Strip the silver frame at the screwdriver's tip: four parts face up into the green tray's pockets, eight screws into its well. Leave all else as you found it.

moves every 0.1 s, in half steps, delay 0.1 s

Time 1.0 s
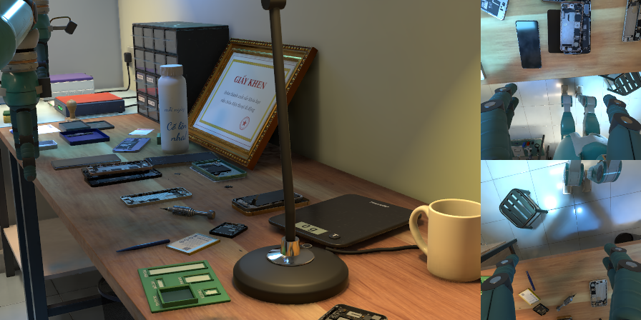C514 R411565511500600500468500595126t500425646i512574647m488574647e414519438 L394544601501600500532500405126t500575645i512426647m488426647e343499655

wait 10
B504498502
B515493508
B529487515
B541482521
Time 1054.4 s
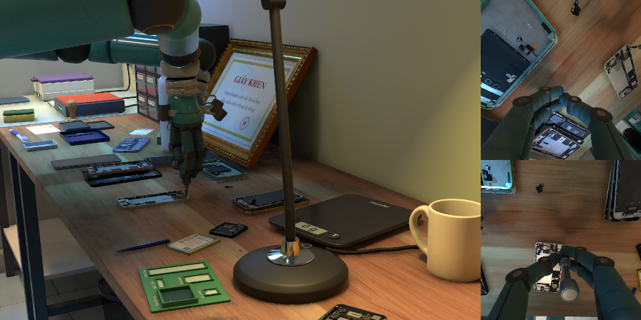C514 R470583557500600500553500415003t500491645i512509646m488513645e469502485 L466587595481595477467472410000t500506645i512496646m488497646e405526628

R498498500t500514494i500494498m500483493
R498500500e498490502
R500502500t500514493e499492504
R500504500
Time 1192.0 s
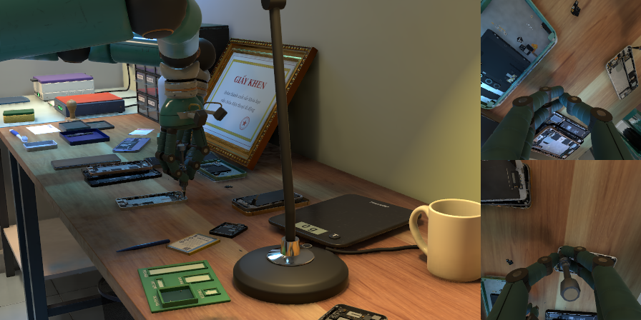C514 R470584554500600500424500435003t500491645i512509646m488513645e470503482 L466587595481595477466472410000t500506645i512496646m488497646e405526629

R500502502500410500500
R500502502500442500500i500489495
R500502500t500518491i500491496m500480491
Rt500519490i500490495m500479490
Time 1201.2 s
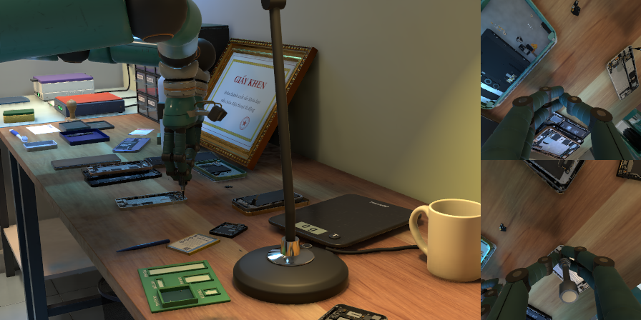C514 R470584554500600500466500406003t500491645i512509646m488513645e470505482 L466587595481595477466472410000t500506645i512496646m488497646e405526628

R500496500t500518490i500492497m500479490
R500492500t500514493i500496498m500483492
R500488500
R500486500500506500500
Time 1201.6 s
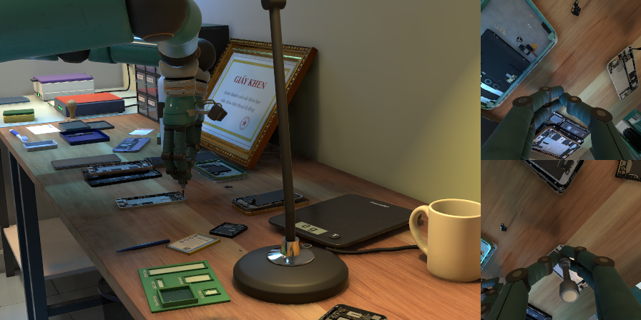C514 R470582554500600500466500406004t500490645i512509646m488513645e470504482 L466587595481595477466472410000t500506645i512496646m488497646e405526628

R500490498500542500500i500495498e498488502
R500496498500580500500e498486500
R499500496500600500500
R499500496500602500500t500517492i500493498m500481492
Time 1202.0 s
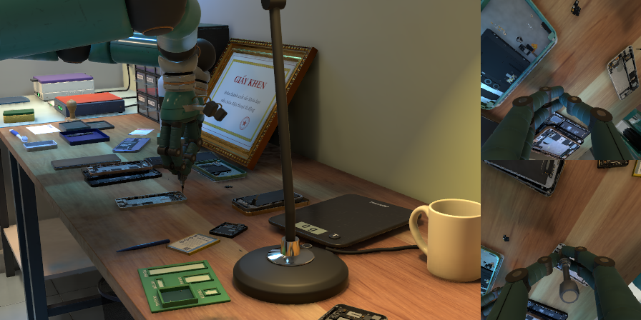C514 R470581554500600500433500426004t500490645i512509646m488513645e469502482 L466587595481595477467472410000t500506645i512496646m488497646e405526629

R499502496500602500500t500519490i500491497m500479490e498490502
R500500498500604500500t500521489i500490496m500478489
R498500498500604500500
R498500498502602500500
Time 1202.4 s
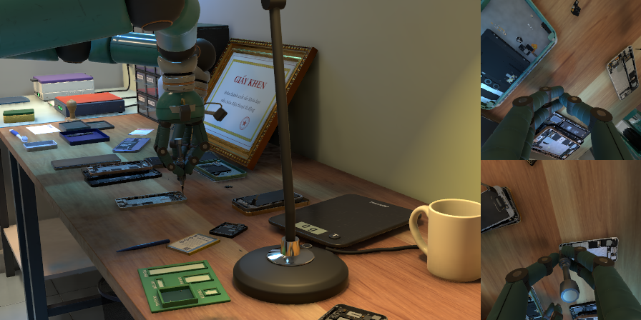C514 R469581553500600500400500492003t500491645i512509646m488513645e469501482 L466587595481595477466472410000t500506645i512496646m488497646e405526629

R498500498502604500500m500477489e498488500
R496498499500604500500
R496498501500602500500
R496500501500602500500
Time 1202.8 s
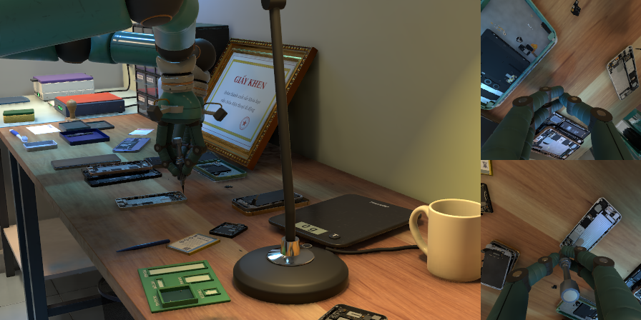C514 R469581553500600500423500563003t500491645i512509646m488513645e469499482 L466587595481595477466472410000t500506645i512496646m488497646e405526629

R496500501502604500500e498490502
R496500501502604500500
R498500502502602502500
R499500504500596502500e499492506
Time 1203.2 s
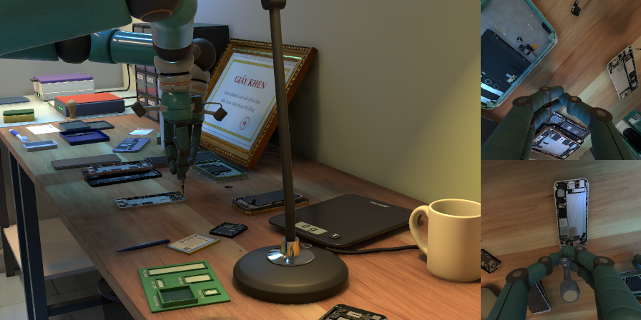C514 R468581553501600500478500598003t500491645i512509646m488513645e468498482 L466587595481595477466472410000t500506645i512496646m488497646e405526629

R498500502500562500500
hold
R500502500500504500500t500518490i500492496m500479490
R502500500t500514493i500495498m500482492
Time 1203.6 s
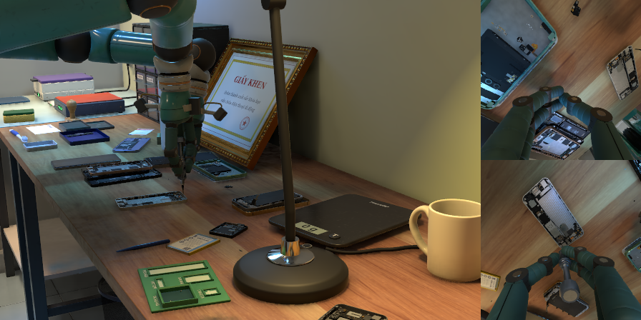C514 R468581553500600500524500597003t500491645i512509646m488513645e468497483 L466587595481595477467472410000t500506645i512496646m488497646e405526629

hold
hold
hold
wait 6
R498500502500544500500
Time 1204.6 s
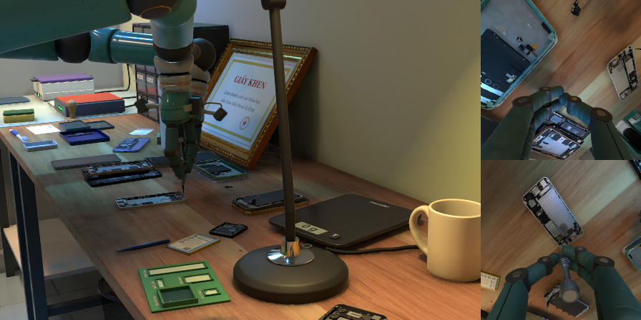C514 R468581553500600500524500597004t500490645i512509646m488513645e468497483 L466587595481595477467472410000t500506645i512496646m488497646e405526629

R498500502500586500500e499494506
R501500504502604500500t500515493i500494498
R501498504502606500500t500518491i500492497m500480491e495490507
R501500504500606500500t500520490i500490496m500478490
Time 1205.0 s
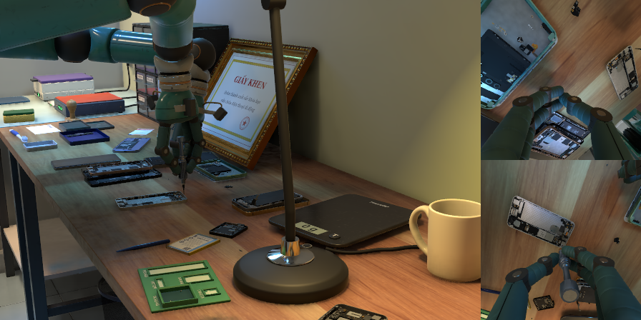C514 R468581554500600500581500559004t500491645i512509646m488513645e468495484 L466587595481595477467472410000t500506645i512496646m488497646e405526628

R503500504500606500500t500521489m500477489e495486509
R502500502502606500500
R502498502502606500500
R502498502502606500500e496488503
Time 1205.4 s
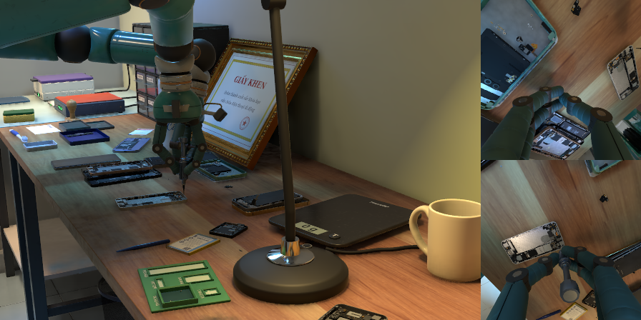C514 R468581555500600500599500485003t500491645i512509646m488513645e467493486 L466587595481595477467472410000t500506645i512496646m488497646e405526628

R504500501502606500500
R504500501500604500500e495486509
R504500499500598502500
R500504500502562500500
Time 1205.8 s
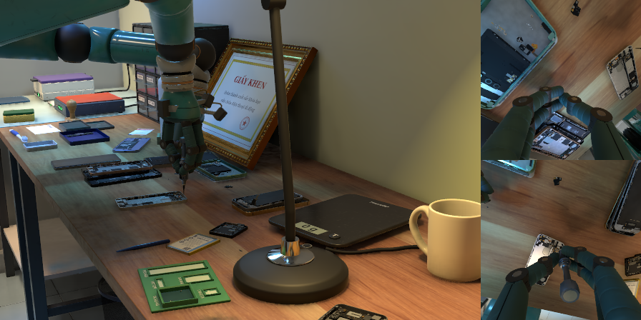C514 R469581555500600500561500421003t500491645i512509646m488513645e466491487 L466587595481595477466472410000t500506645i512496646m488497646e405525628

R500512498500524500500
R500512500t500518490i500492496m500479490
R500510500t500514493i500495498m500482492
R500506500
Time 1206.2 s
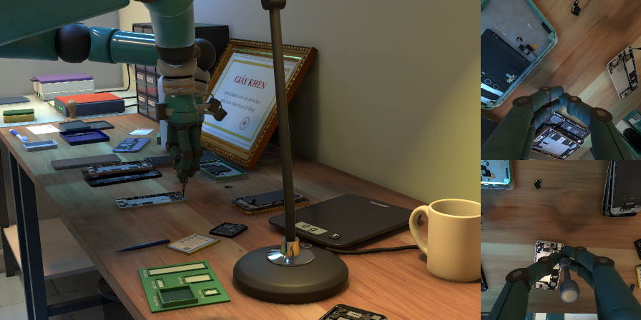C514 R469583555500600500553500415003t500491645i512509646m488513645e467492488 L466587595481595477467472410000t500506645i512496646m488497646e405526628

R500504500
R500504500
R500504500
hold
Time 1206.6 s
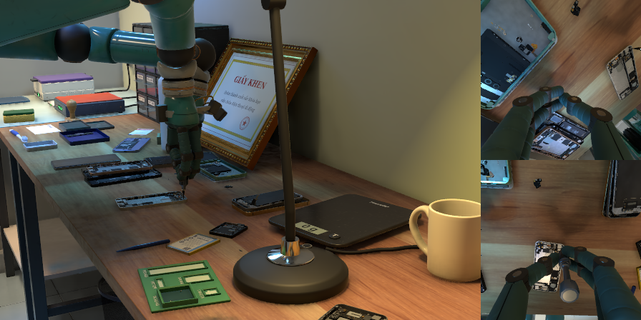C514 R469584555500600500553500415004t500491645i512509646m488513645e467492488 L466587595481595477466472410000t500506645i512496646m488497646e405526628

Rt500516492i500493497m500481491
Rt500519490i500491496m500479490
Rt500521489i500490496m500477489
hold
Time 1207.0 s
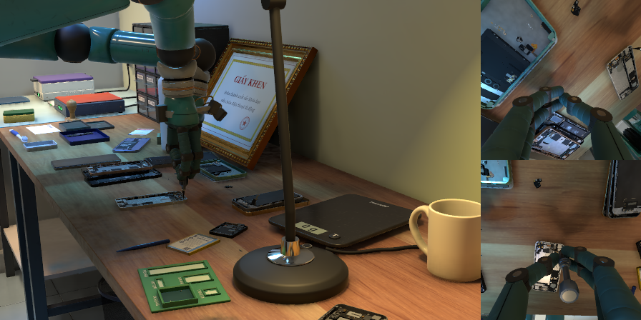C514 R469584555500600500553500415003t500491645i512509646m488513645e467492488 L466587595481595477467472410000t500506645i512496646m488497646e405526628

hold
hold
hold
hold
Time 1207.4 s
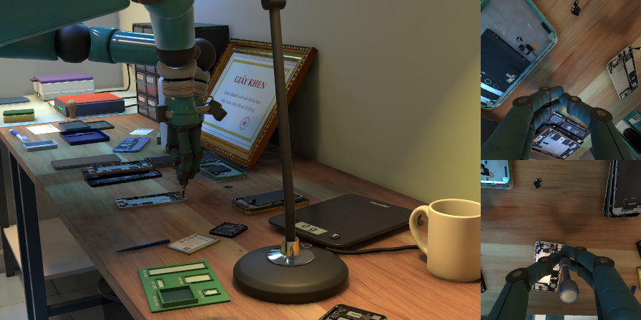C514 R469584555500600500553500415003t500491645i512509646m488513645e467492488 L466587595481595477467472410000t500506645i512496646m488497646e405526628

hold
hold
hold
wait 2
R498504500500470500500
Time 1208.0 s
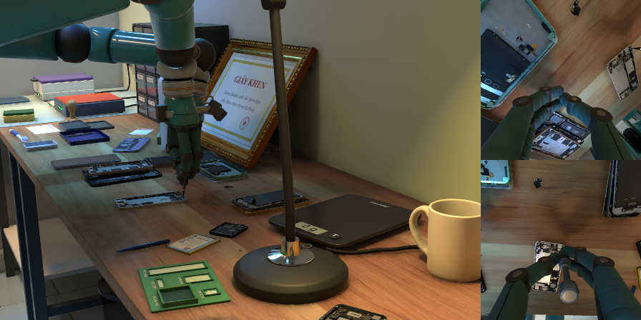C514 R469584555500600500553500415003t500491645i512509646m488513645e467492488 L466587595481595477467472410000t500506645i512496646m488497646e405526628

R498504500500440500500e500502502
R498504500500416500500
R496504501498402500500
R496504499498396500500
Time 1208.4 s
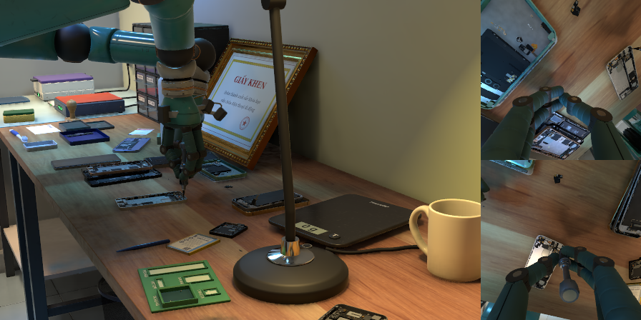C514 R469584555500600500580500440003t500491645i512509646m488513645e467492488 L466587595481595477466472410000t500506645i512496646m488497646e405526628

R495504497500396500500e503510491
R497504496500396500500
R497504496498396500500
R497504496498396500500e503508493
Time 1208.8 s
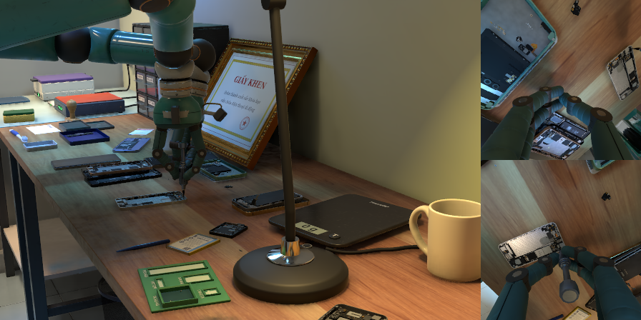C514 R468584555500600500598500521003t500491645i512509646m488513645e468496486 L466587595481595477466472410000t500506645i512496646m488497646e405526629

R497504494500404500500
R499504496500438500500
hold
R500504498498494500500
